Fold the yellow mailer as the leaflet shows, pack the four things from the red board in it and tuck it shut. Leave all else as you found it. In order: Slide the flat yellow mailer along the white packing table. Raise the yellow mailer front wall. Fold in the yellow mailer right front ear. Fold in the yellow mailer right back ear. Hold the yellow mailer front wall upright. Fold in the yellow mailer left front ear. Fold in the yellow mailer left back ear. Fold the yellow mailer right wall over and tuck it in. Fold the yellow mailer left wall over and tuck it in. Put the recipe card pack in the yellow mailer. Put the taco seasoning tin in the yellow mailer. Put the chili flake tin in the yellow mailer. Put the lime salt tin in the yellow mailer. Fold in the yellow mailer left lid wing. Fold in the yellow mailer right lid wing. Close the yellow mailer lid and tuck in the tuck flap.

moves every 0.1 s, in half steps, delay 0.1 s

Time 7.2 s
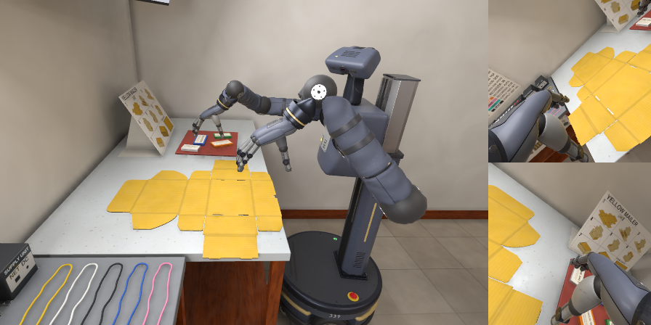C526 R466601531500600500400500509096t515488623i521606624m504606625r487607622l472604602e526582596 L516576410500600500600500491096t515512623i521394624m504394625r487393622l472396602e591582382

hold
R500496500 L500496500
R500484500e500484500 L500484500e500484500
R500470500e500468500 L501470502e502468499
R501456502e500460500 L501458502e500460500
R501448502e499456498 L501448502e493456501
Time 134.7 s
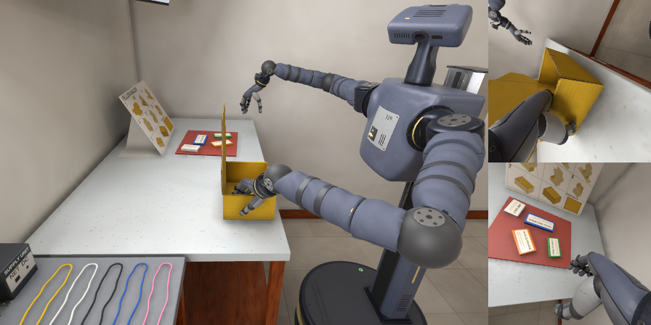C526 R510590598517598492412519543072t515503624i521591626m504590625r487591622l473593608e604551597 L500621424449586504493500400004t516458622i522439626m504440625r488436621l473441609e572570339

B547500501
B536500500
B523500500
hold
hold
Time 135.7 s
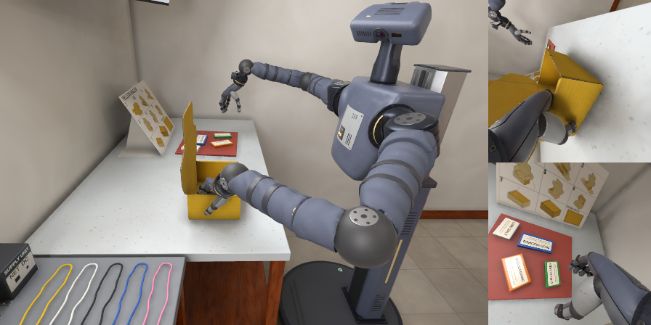C526 R487590597517598492412519543072t515503624i521591626m504590625r487591622l473593608e580551596 L477621423449586503493500400004t516458622i522438626m504440625r488436621l473441609e549570338

Li499508498r500501500
Lt499494498i500504499m500504498
Lt500501500i501500500m500499500r500499500l500499500
Lt500502500i500498500m500498500r500497500l500498500
Lt500503500i500497500m500497500r500496500l500497500
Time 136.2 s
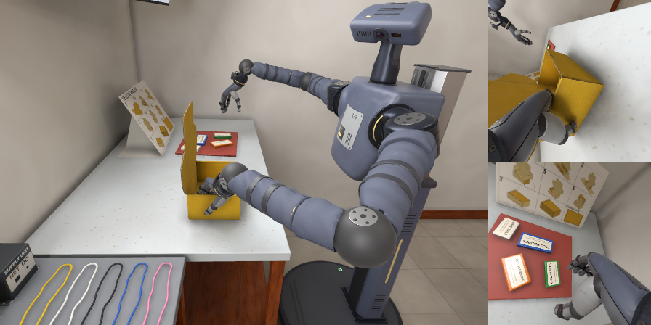C526 R487590597517598492412519543072t515503624i521591626m504590625r487591622l473593608e580551596 L477621423449586504493500400006t517460622i522437626m504439625r488436621l473441609e549570338

Lt500503500i500496500m500496500r500495500l500496500
Lt499511501i500492499m500492500r500491500l500491500
Lt499517502i500490499m500489500r500489501l499485500
Lt499516502r500493501l500487500
Li499496500r500499500
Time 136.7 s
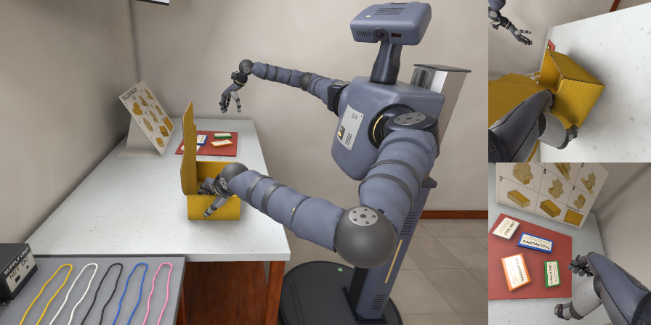C526 R487590597517598492412519543072t515503624i521591626m504590625r487591622l473593608e580551596 L477621423449586504493500400026t516470623i522429625m504430625r488426621l473430609e549570338

Lt500505500
Lr500501500
Lt500502500
hold
hold
L503486500
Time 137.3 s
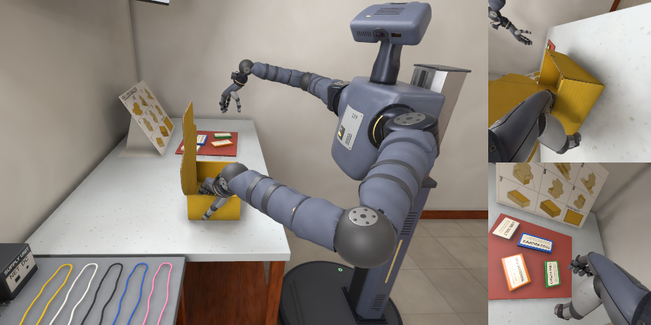C526 R487590597517598492412519543072t515503624i521591626m504590625r487591622l473593608e580551596 L477621423449586504493500400041t515481624i521425625m504425625r488424622l473423609e549570338

L503466500
L513448502502494496500
L526436509502484490500
L535434510503476485500
L539436506504472480500
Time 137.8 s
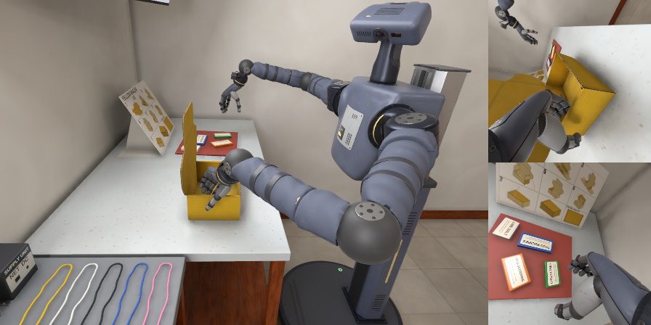C526 R487590597517598492412519543072t515503624i521591626m504590625r487591622l473593608e580551596 L480610424452588502499501400041t515482624i521425625m504425625r488424622l473423609e549566337

L535448483504472478500
L528464450506474479500
L521478421507474481500
L517488403509476479500
L514494398509478479500e571480463
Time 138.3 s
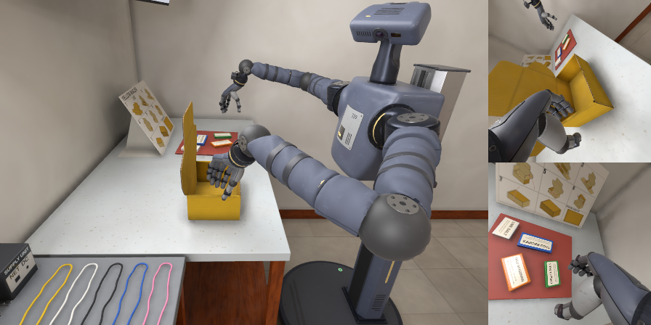C526 R487590597517598491412519543072t515503624i521591626m504590625r487591622l473593608e580551596 L490598414469595496525504403041t515482624i521425625m504425625r488424622l473423609e557560331

L513496399507478481500
L512494397508478482500
L513494396508478482500
L513496396507478481500
L513496396509478479500
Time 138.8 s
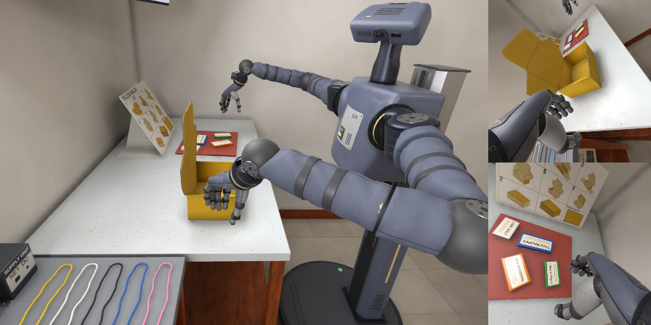C526 R487590597517598491412519543072t515503624i521591626m504590625r487591622l473593608e580551596 L494597386488599500546506411041t515482624i521425625m504425625r488424622l473423609e576556322

L510496426505484485500
L505498469502492493500
hold
L498500501
L498500501t500504500i500497500m500501500r500502500l500501500
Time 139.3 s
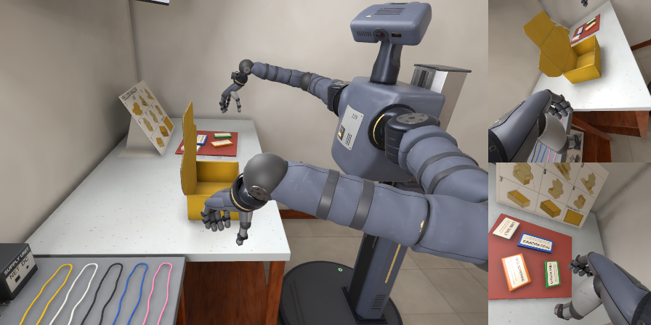C526 R487590597516598492412519543072t515503624i521591626m504590625r487591622l473593608e580551596 L497596370498600504557504418041t515482624i521425625m504425625r488424622l473423609e583554321

Lt501515500i500490500m499505501r498504501l499509500
Lt503512501m500509497r498509498
Lt503515500i501490500m501509497r499509498l500509500
Lt503515499i501490499m501509496r500509498l500509499
Lt502515498i502490499m501509496r501509497l500509499
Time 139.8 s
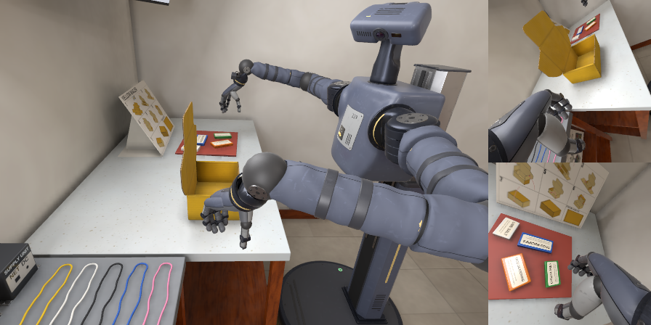C526 R487590597516598492412519543072t515503624i521591626m504590625r487591622l473593608e580551596 L496596371498600503557504418056t517495625i521415625m504433623r486432620l472432609e583554321

Lt501513498i501490499m500509496r501509497l501508498
Lt500512497i501490498m500508495r501508496l502508498
Lt499511497i501490498m500508495r501508496l503507498
Lt499511496i501490498m500508495r501508496l503507497
Lt499511495i501490497m500507495r501508495l503507497
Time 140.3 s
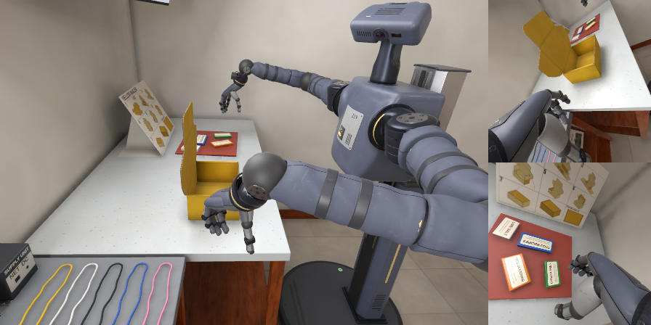C526 R487590597517598492412519543072t515503624i521591626m504590625r487591622l473593608e580551596 L496596371498600503557504418079t519517621i523398623m505447616r487446615l474445607e583554321

Lt499509495i501491496m500507494r501507495l503507497
Lt499508495i501491496m501507494r501507495l502507496
Li501491496m500506494r501507495l502507496
Li500491496m499506494r501507494l503506496
Li500491495m500506494r501506494l503506496
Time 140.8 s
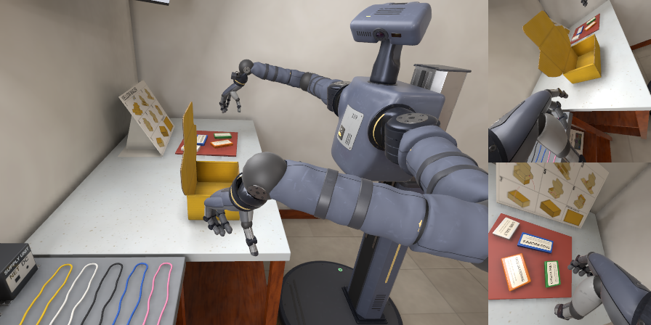C526 R487590597517598492412519543072t515503624i521591626m504590625r487591622l473593608e580551596 L496596371498600503557504418096t517531614i525382617m505459606r489459607l478457601e583554321

Li501491494m500505493r501506494l503506495
Li501492494m501505493r501506494l503506495
Li501492494m501505493r501505494l503505495
R482506492500494503500t500495500i500504500m500505500r500505500l500504498 Li501492493m500504493r501505493l503505495
R451514477501482507500 Li501493493m500504493r501505493l504505494
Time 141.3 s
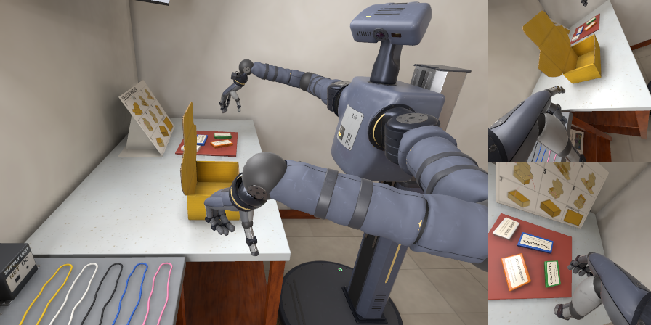C526 R487590597517598492412519543072t515503624i521591626m504590625r487591622l473593608e580551596 L496596371498600503557504418096t517531614i525369609m505467596r491467598l480466594e583554321

R429522464504476510500 Li501493494m500504493r500505493l504504494
R421524460505474512500l499503499 Li501493493m500503493r500504493l504503495
R422524462505474512500 Li500495494m500502494r500504493l503502496
R423522463502474511500 Lm500501495r500504493l503501496
R426526463502474511500 Lm500500496r500503494l503500497
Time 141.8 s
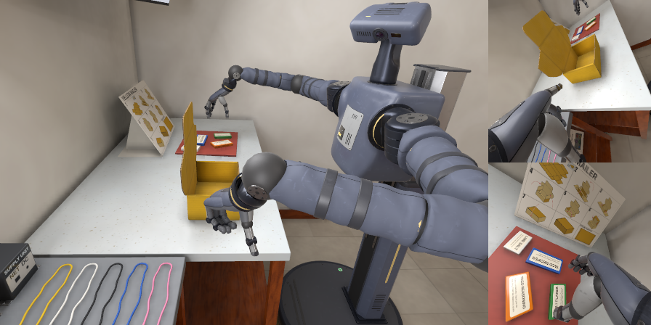C526 R469596589509600497403510523082t515498624i521595626m504595625r487596622l473596607e567554593 L496596371498600503557504418096t517531614i527359601m505472585r492474588l482472586e583554321

R426532463503474513500 Lm500499497r500501495l503500497
R440546470504478510500 Lm500499497r500500496l503499497
R462564480502486506500e473518484 Lm500499497r500500497
R482558492501494504500 Lm500499497r500500497l503499497
R494528500 Lm500499497r500500497l503500497
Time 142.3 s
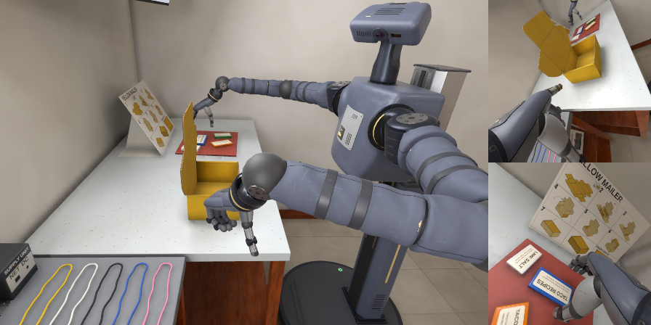C526 R451607580501600500400501502082t515498624i521595626m504595625r487596622l472597606e554560586 L496596370498600503557504418096t517531614i526359601m505471579r492476580l482473581e583554321

R500506500 Lm500499497r500500497l503500497
Lm500499497r499499497l503499497
Lm500499497
R501500502 Lm500498498r499499498l502499497
R501504502 Lm500498498r500499497l502499497
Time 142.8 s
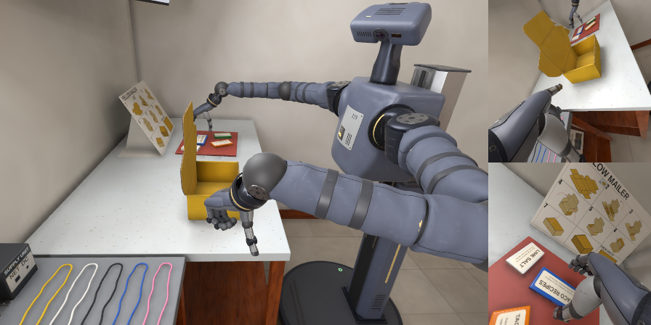C526 R450611580500600500400500502082t515498624i521595626m504595625r487596622l472597606e554561586 L496596371498600503557504418096t517531614i526359601m505470575r492475576l482473577e583554321

R499522496500502500500 Lm500498498
R498538491500504500500 Lm500498497r500499498l503499497
R499542493 Lr499499498l502500497
R499536496 Lm500498498r499499498l502500497
R500532497 Lm500498498r499499498l502500497
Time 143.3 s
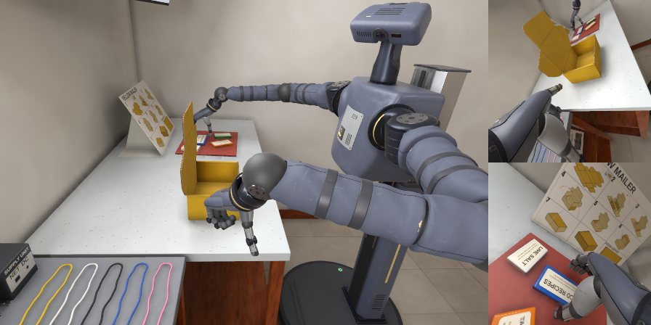C526 R450618579500600500400500504082t515498624i521595626m504595625r487596622l472597606e554563585 L496596371498600503557504418096t517531614i526359601m505466571r492474572l482472573e583554321

R500526500 Lm500498498r499498498l502499497
R501516502 Lm500498498r499498498
Lm500498498r499498498l502499497
Lm500498498r500498498l502499497
Lm500498498r500498498
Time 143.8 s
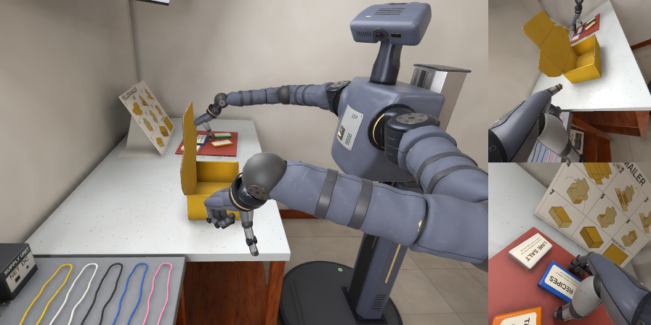C526 R450624579500600500400500504082t515498624i521595626m504595625r487596622l472597606e553565585 L496596371498600503557504418096t517531614i526359601m505463567r491471568l482472569e583554321

Lm500498498r499498498l501499497
R500500500 Lm500498498r499498498
Rt500509500i500492500m500491500r500492500l500493503 Lr499498498l501499498
Rt500513500i500489500m500487500r500489500l500489503 Lr500498498l501499498
Rt500512500i500489500m500488500r500489500l500489502 Lr500498498l501499498
Rt500511500i500489500m500490500r500488500l500492500 Lr499498498l501499498
Rt500504500i500498500m500499500r500493500l500495500 Lr499498498l501499498
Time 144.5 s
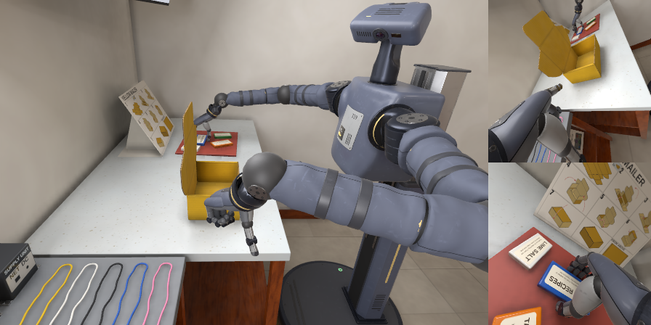C526 R450624579500600500400500504060t515509624i521584626m504584625r487586622l472586609e553565585 L496596371498600503557504418096t517531614i526359600m505460564r491467563l481470564e583554321

Rt501511499i500496499m500498499 Lr499498498l501499498
Rt501520497i499493499m500497499l500498500 Ll501499498
Rt501520497i499492499m500495499 Lr500498498l501499498
Rt500521497i500489499m500492499r500497499l500497500 Ll501499498
Ri500488499 Lr500498499l501498498
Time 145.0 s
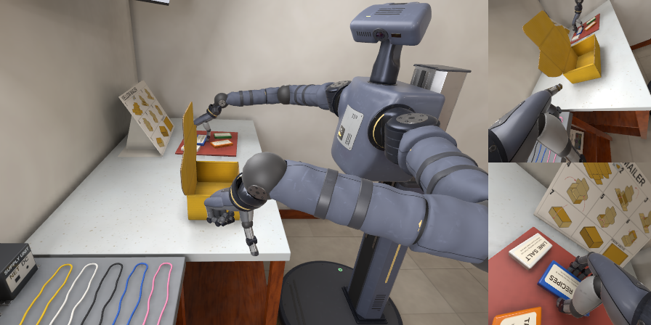C526 R450624579500600500400500504053t516514624i521582625m504582625r487581622l473580609e553565585 L496596371498600503557504418096t517531614i526359600m505460564r491464560l481469562e583554321

Ll500498498
Rt499520497
Ll500499498
Ll500499498
Ll500498498
Ll500498498
hold
Ll500498498
R500484500
R500456500
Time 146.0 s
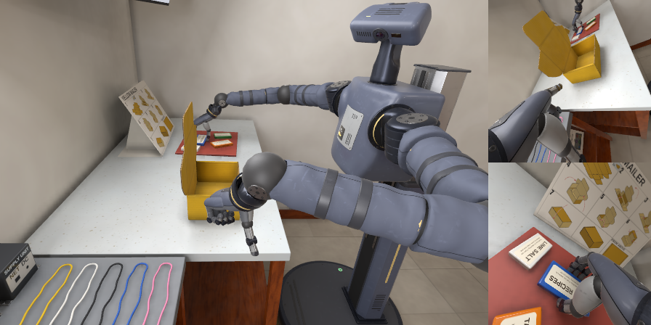C526 R450624579500600500400500504053t516513624i521581625m504581625r487581621l473578609e553565585 L496596371498600503557504418096t517531614i526359600m505460564r491462559l479464556e583554321

R502426496 Ll500499499
R508406488
R519412467
R536440437500498500500e520474514
R546468415500496500500t498521497r501497500
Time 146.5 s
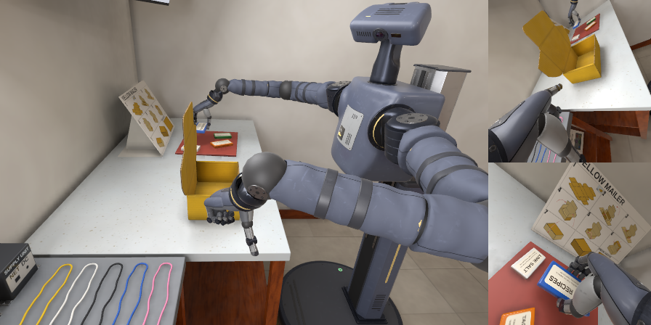C526 R453603573500600500400500504053t515513624i521581625m504581625r487581621l473578609e557558588 L496596371498600503557504418096t517531614i526359600m505460564r491462559l479462554e583554321

R553484409500496500500
R554494406499496498500
R554496406499496498500
R554498406499496498500
R552496405499496498500
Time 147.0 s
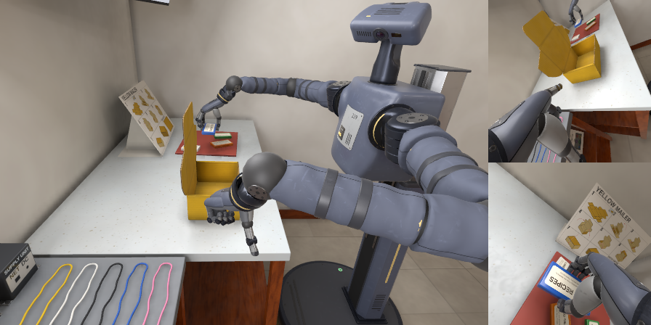C526 R466600550499600500400499500053t514513624i521581625m504581625r488581622l473578609e561557590 L496596371498600503557504418096t517531614i526359600m505460564r491462559l479462554e583554321

R551494403499496498500t501521497i500490499r500497500
R549496404500496500500e478498490
R544496401500494500500
R536496398
R529498396500496497500
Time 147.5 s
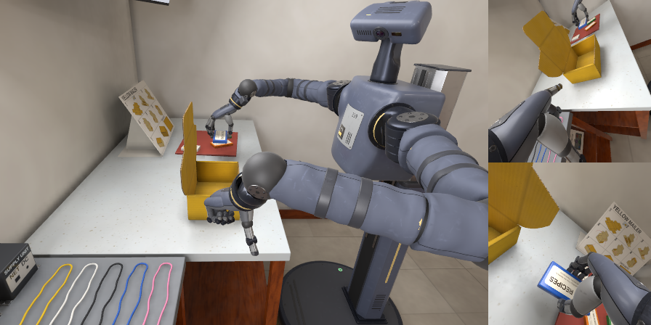C526 R480598523499600500400499496053t514513624i521581625m504581625r487582622l473578609e556558587 L496596371498600503557504418096t517531614i526359600m505460564r491462559l479462554e583554321

R522498394500496497500e426510448
R512498392500496500500e422506441
R506498391500494500500e423510432
R502500392e425508422
R499500392499496498500e430502416
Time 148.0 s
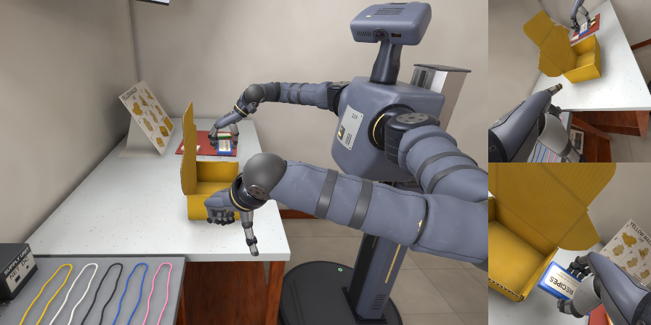C526 R485598494500600500400500492053t514513624i521581625m504581625r487582622l473578609e536561572 L496596371498600503557504418096t517531614i526359600m505460564r491462559l479462554e583554321

R501500391500496500500t502521497
R501498391498496501500
R501498391498496501500
R501500394500496500500 Li501497497
R500500418500496500500
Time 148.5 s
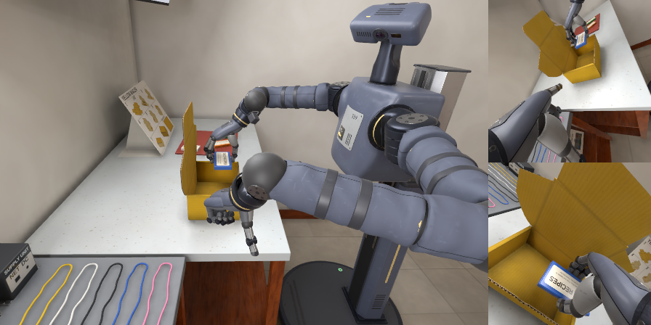C526 R485598463500600500401500489053t515513624i521581625m504581625r487581622l473578609e519562546 L496596371498600503557504418096t517531614i526359600m505460564r491462559l479462554e583554321

R501500462 Li501497497
R500498494 Li500498497
Li500498497
hold
hold
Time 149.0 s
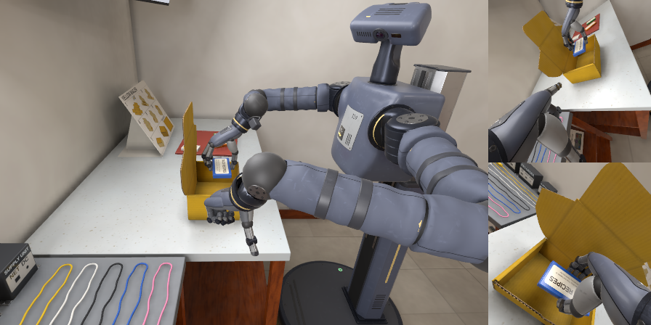C526 R485598453500600500401500487053t515513624i521581625m504581625r487581622l473578609e515563536 L496596371498600503557504418096t517531614i527357597m505460564r491462559l479462554e583554321

R492532499e503508503
R484564500
R480576501
R482574500
R486570499
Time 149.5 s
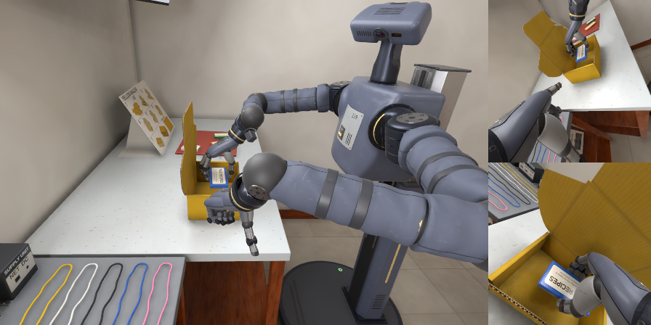C526 R482609453500600500401500487053t515513624i521581625m504581625r487581622l473578609e516568536 L496596371498600503557504418096t517531614i527356597m505460564r491462559l479462554e583554321

R489566499
R493550501e504518499
R498532501 Li500497496
R500514500
hold
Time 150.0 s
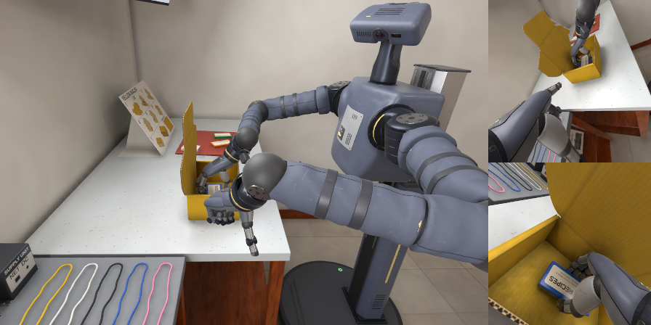C526 R479625452500600500401500487053t515513624i521581625m504581625r487581622l473578609e518575536 L496596371498600503557504418096t517531614i527356596m505460564r491462559l479462554e583554321

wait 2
R500502500t500511499i500495500m500497500r500499500
Rt499500500i500500501m500499500r500500501
Rt500498500i500501500m500501500r500502500l500502500
Rt500497500i500502500m500503500r500503500l500503500
Rt500497500i500504500m500504500r500504499l500505500
Rt500493500i500508500m500508500r500508500l500510500
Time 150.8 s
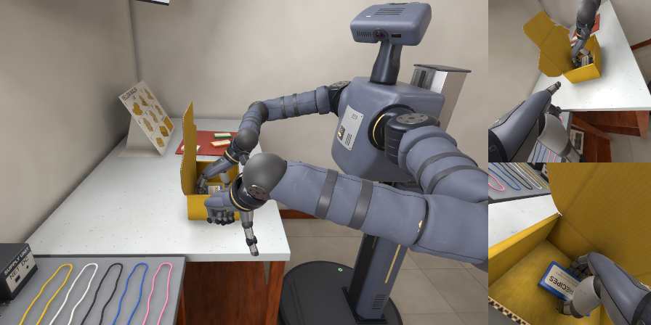C526 R479626452500600500401500487058t515510624i521583626m504583625r487584622l473580609e518575536 L496596371498600503557504418096t517531614i527354595m505460564r491462559l479462554e583554321

Rt500488500i500514499m500511500r500512500l500513498
Rt500490500
Ri500505500l500506497
Rt500499500
hold
Ri500499500
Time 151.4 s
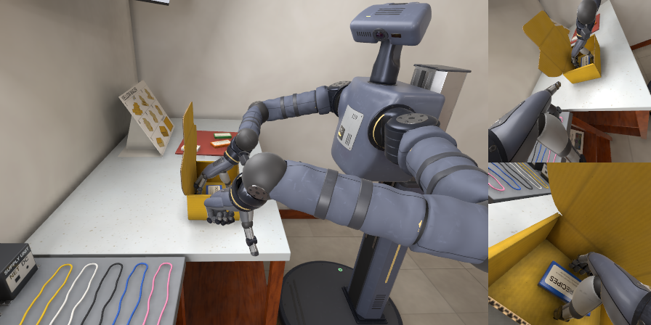C526 R479626452500600500401500487083t515498625i521596626m504595625r487596622l473593608e518575536 L496596371498600503557504418096t517531614i527354595m505460564r491462559l479462554e583554321

R503474500
R506432500
R513404502
R521398503e489446502
R521414521500506500500
